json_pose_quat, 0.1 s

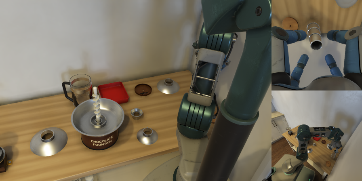R 419 -411 251, 8 -12 -99, 42 -89 14, 68, tips 0 -44 157, 44 0 157, 0 43 157, -44 0 157. Camera -186 433 914, 62 -44 -65, -56 -83 2
{"arm": {"position": [0.419, -0.411, 0.251], "rotation": [0.066, 0.973, 0.220, 0.029], "gripper": 0.068, "thumb": [0.000, -0.044, 0.157], "index": [0.044, 0.000, 0.157], "middle": [0.000, 0.043, 0.157], "ring": [-0.044, 0.000, 0.157]}}

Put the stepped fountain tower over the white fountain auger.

{"arm": {"position": [0.415, -0.432, 0.248], "rotation": [0.071, 0.972, 0.220, 0.027], "middle": [0.000, 0.044, 0.157]}}
